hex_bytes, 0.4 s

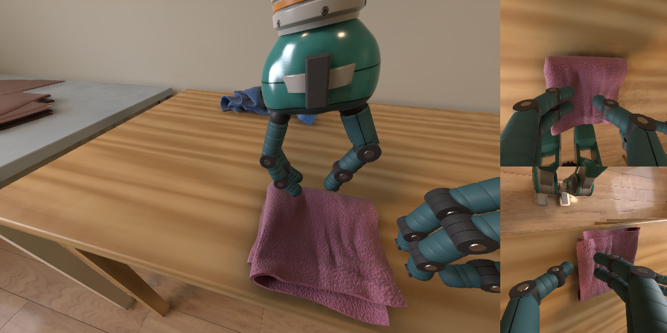R 163 158 64, -42 90 11, -87 -43 22, 27, tips 0 -22 146, 12 21 147, -12 21 147. L 76 145 155, 19 98 -5, 95 -20 -24, 24, tips 0 21 146, 12 -20 147, -12 -21 147. Base. Head 14 39. Camera 231, 0 63 78, 100 0 0

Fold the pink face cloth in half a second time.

80B7DA8154BD7F37EBC87800800800800800800800800800800800800800800800CF6800800800800800800800800800800800800800800
